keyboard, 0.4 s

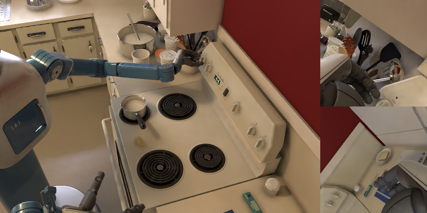R -128 886 514, 47 29 83, 78 31 -55, 136, tips 21 -15 175, 30 148 177, 6 149 178, -18 150 173, -40 147 146. L 225 1087 1502, 90 33 29, 28 8 -96, 38, tips 22 -35 177, 30 -95 178, 6 -94 178, -18 -95 173, -39 -103 155. Camera 2217, 0 70 71, 100 0 0

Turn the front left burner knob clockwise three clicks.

L> d6 f2 w2 x28 thumb -1 -14 0 index 0 9 0 middle 0 9 0 ring 0 8 0 little 0 15 0
